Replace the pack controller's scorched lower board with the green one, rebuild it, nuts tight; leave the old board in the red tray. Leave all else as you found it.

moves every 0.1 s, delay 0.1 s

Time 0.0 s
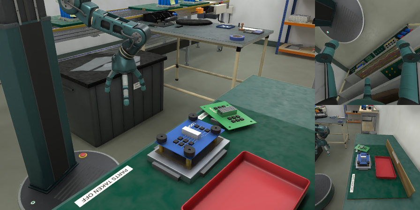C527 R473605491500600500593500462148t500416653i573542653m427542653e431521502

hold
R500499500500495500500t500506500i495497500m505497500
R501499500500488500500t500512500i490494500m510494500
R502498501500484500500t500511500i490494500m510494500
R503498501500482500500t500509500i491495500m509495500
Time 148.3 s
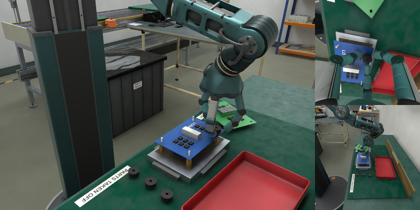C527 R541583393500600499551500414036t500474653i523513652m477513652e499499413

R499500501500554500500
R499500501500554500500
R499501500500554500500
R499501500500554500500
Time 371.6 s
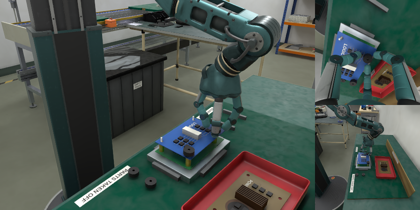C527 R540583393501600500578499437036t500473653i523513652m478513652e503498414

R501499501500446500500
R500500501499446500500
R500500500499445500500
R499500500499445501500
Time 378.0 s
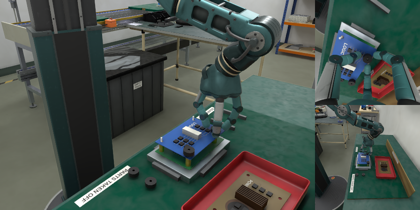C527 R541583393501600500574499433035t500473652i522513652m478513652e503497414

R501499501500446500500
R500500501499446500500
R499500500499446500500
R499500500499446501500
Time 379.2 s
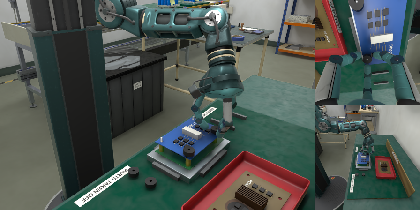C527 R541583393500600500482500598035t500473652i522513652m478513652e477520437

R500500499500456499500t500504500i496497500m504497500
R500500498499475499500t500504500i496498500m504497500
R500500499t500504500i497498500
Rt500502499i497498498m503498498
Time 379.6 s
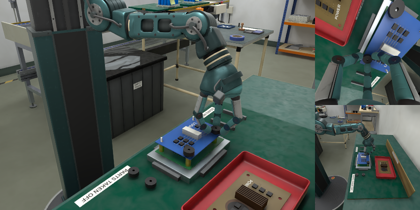C527 R541583393501600500429501570025t500479652i517510653m482510653e470522438

Rt500504498i493496496m507496496
R499500500500506501500t500503498i494497497
R499500500500524501500i496497498m505497498
R500500500500542500500t500504498i495497497m507496497
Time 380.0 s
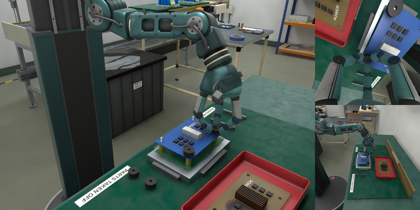C527 R541583393500600500431500573021t500480652i515509651m483510652e470522438

R500500500500550500500t500505498i494496497m508495496
R500500500500553500500t500506497i492495496m510494495
R500500500500554500500t500507497i491495495m511493494
R500499500500554500500t500508497i490494495m512493494
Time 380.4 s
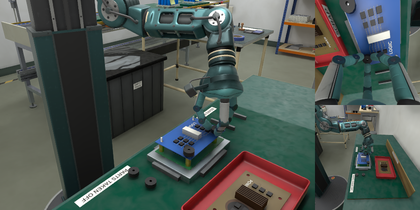C527 R541583393500600500505500600020t500481651i515509651m484509652e479520436

R500499500500554500500
R500499500501553500500
R500499500501553500500
R500499500500554501500
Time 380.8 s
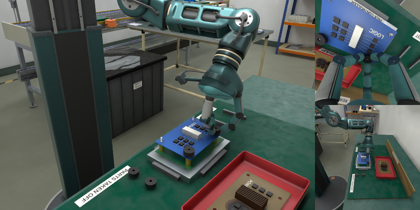C527 R541583393501600500576499565020t500482651i515509651m484509651e493512431

R500499500500554501500
R500499500500554500500t500504498i493496497m507495497
R500499499501553500500
R499499499501553500500
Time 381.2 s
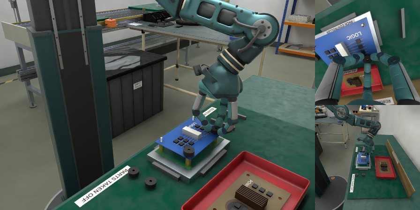C527 R541583393500600500599500489020t500481651i515509651m484509652e504501421

R499499499500554500500t500505498m508495496
R499500499500554500500t500506497i491494495m509494495
R499500499500554499500t500507497i490493495m511493495
R499500499500554499500t500508497i489493494m511493494
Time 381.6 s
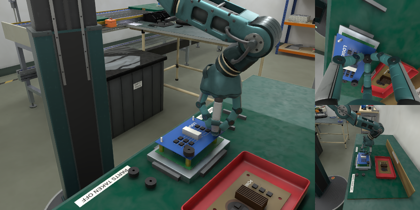C527 R541583393500600500560500420020t500481651i515509651m484509652e503497413

R499500499500554500500m511493494
R499500499500554500500m511493494
R499500500499555499500m511493494
R498500500499555499500t500505498i492495496m508494496
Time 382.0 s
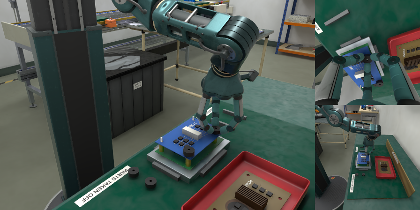C527 R541583393499600500484500401019t500482651i515509651m484509652e491507415

R498500500500555499500t500502499i497498499m503498499
R498500500500551499500t500499500i501500500m499500500
R499500501499530499500t500499500i501501500
R500500501499506499500t500498500i502501500m498501500
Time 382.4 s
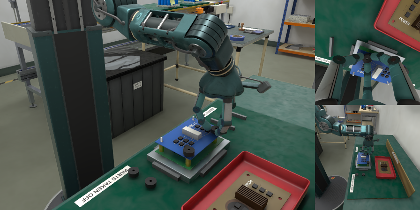C527 R540583393500600501421501439022t500480652i516509652m484509652e478517424

R500501499499479500500t500498500m497501500
R500501499499458500500t500496500i503502499m496502500
R501500499500449500500t500498500
R501500500500447500500
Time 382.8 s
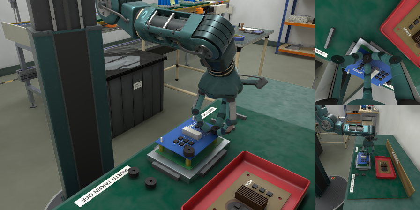C527 R540583393500600500451500413028t500477652i519511651m481511652e481515422

R500499500500448500500t500499500i502501501m498501500
R500499501500448500500t500498500i502501501m498501500
R501499500500448500500i502501501
R501500500500448500500t500498501
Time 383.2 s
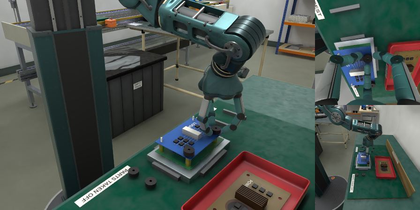C527 R540583393501600500519500402032t500476652i521512652m479512652e494505414

R501500500500447501500
R500500501500447501500m499501500
R500499501500448500500
R499500501500448500500
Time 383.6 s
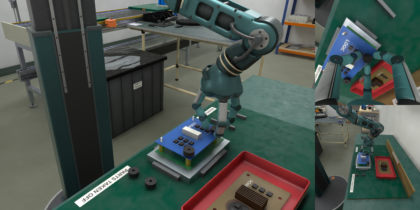C527 R541583393500600500589500454035t500474653i522513652m478513652e505496414

R499500501499448500500
R500500501499448500500
R500500500500448500500
R500500500500447500500t500503500i498499500m502499500
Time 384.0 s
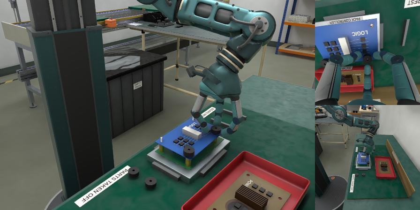C527 R541583393501600500598499521036t500474653i522513652m477513652e502504424

R499500500499448500500t500505500i496498500m503498500
R499500500499452500500t500505500
R499502501499470500500t500505500i496498500m504498500
R499503501500489500500t500504500i496498500m504498500
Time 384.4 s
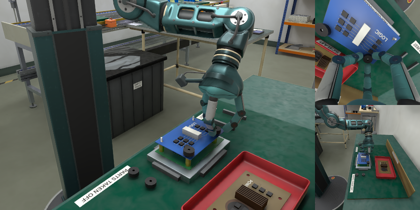C527 R541583393500600500550500586028t500479653i519511652m480512652e490514432

R500503500
Ri499500500m501500500
Rt500505497i495497497m505497497
Rt500509496i490494495m510494495
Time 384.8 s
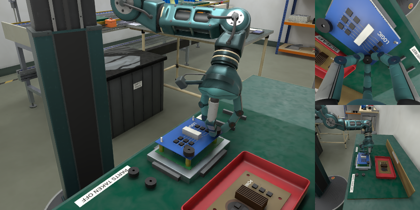C527 R540584393500600500546500589023t500481653i517510652m482510652e488515433

R500501500500503500500t500513494i485491492m515491492
R501501500500518500500t500518490i478487486m522487486
R501501500500534500500t500520489i476486484m524486484
R501500500500540500500t500520488i475486483m526485483
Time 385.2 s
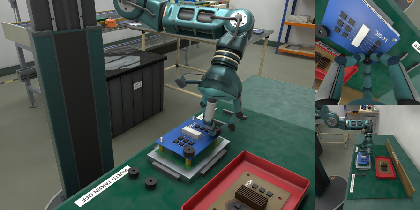C527 R540584393500600500562500579018t500484651i515509651m484509651e490514432

R501500499500542500500
R500500499500543500500
R499500499500540500500t500522488m524486484
R499500499500526501500
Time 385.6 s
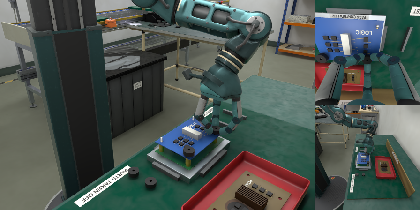C527 R541584393501600500596499530018t500483651i514508651m485509651e500506426

hold
hold
hold
Rt500511495i487492493m513493493
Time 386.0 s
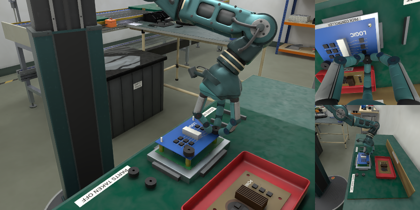C527 R541584393500600499599500516018t500483651i515508651m484509651e503502423

Rt500501500i499500500m501500500
R499499499t500499500i501500500m499500500
Rt500498500i501501500m499501500
Rt500498499i501501499m499501499
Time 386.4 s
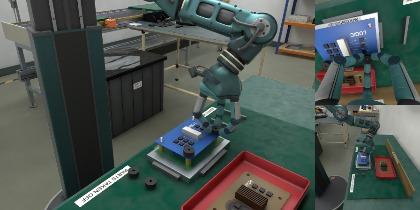C527 R541584393500600500599500515022t500481652i517510652m483510651e503502423

Rt500497499i501501499m498501499
R500500500t500495500i504502500m495503500
Rt500495501i505503501m495503501
Rt500496501m497502501
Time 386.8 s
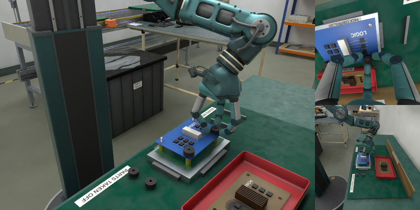C527 R540584393500600500599500514030t500477651i520511651m479512651e503502423

Ri502501501m499501501
hold
R500498500500498500500
R500497500500490500500
R500498501500478500500
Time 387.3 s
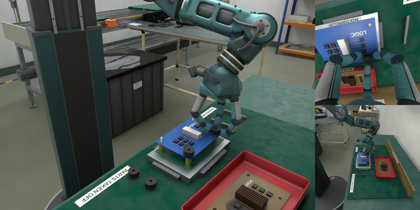C527 R541584393500600500599500516036t500474652i523513652m477513652e503502423

R500500500500470500500
R499500500500467500500
R500500500500475500500
R500500500500488500500
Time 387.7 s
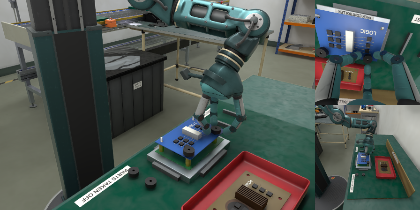C527 R541583393500600500588500548036t500474652i523513652m477513652e497508428

R500500500
hold
hold
hold
